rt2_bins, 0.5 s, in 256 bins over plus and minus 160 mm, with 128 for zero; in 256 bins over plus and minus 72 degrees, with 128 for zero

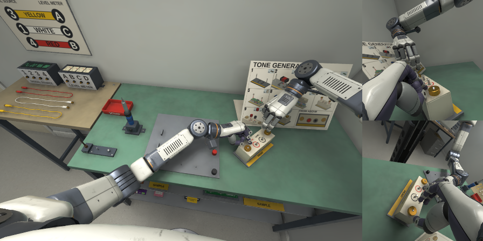R 564 -292 960, -3 3 -100, -71 70 5, 36, tips 16 23 124, 23 73 126, 6 73 125, -10 41 61, -21 39 56. L 494 -206 918, -12 -74 -66, -47 63 -62, 0, tips 21 -44 80, 17 -51 125, 7 -44 74, -10 -40 66, -22 -39 60. Base. Camera 124 13 1446, 64 10 -76, 15 -99 0

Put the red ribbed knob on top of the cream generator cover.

0 128 128 134 128 128 128 161 127 127 129 128 129 129 128 126 128 128 128 130 128 128 130 128 128 128 128 128 128 255 128 128 128 129 129 127 128 128 128 128 128 128 128 128 128 128 128 128
